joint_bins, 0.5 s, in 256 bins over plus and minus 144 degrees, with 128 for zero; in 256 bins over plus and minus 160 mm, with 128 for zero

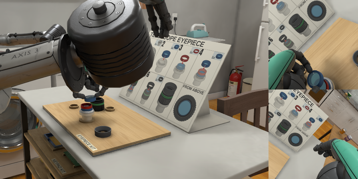R joints 118 45 -71 101 -101 98 -126, 516 -146 313, 0 0 -100, 100 0 0, 96, tips 15 -12 123, 21 106 124, 4 106 125, -13 107 122, -28 104 102. L joints 91 47 -78 119 58 -78 58, 499 77 83, -1 0 -100, -97 25 1, 18, tips 17 -23 107, 17 -69 108, 6 -44 63, -10 -41 57, -22 -41 52. Torso joints 223. Camera 44 -739 398, 59 76 -29, 80 -60 3

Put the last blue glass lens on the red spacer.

128 128 128 128 128 128 128 255 128 128 128 128 128 128 128 128 128 128 128 128 128 128 128 127 130 128 130 128 129 128 9 128 128 128 128 128 128 128 128 128 127 127 127 128 128 128 128
